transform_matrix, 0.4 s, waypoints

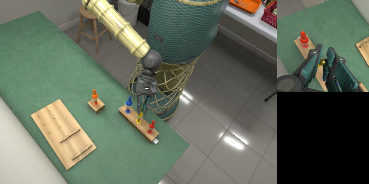R 620 242 979, 42 31 -85, 65 -76 4, 12. Base. Camera 1005 439 1735, -48 -30 -82, -67 73 13
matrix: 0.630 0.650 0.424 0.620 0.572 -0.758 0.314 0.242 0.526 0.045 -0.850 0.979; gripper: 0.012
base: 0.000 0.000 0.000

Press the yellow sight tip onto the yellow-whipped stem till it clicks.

matrix: 0.630 0.650 0.424 0.618 0.572 -0.758 0.313 0.246 0.526 0.045 -0.850 0.967; gripper: 0.000
